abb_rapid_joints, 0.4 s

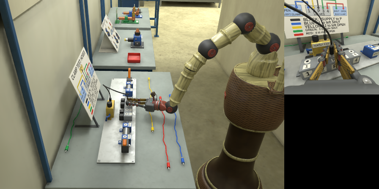R joints -21 56 61 43 -150 68 -10, 820 165 939, 99 -12 -9, -12 -99 1, 14. Torso joints 421. Base. Camera 520 1502 1880, 13 -83 -54, -98 -18 3
MoveAbsJ [-21.0,55.8,60.8,43.2,-149.7,67.7,-10.3], vmax, fine, tool0;
g_MoveTo 14.3;
Set_torso [420.6];
Set_base [0.0,0.0,0.0];

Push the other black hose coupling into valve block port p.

MoveAbsJ [-20.9,56.9,60.6,42.7,-149.7,67.4,-10.0], vmax, fine, tool0;
g_MoveTo 0.2;
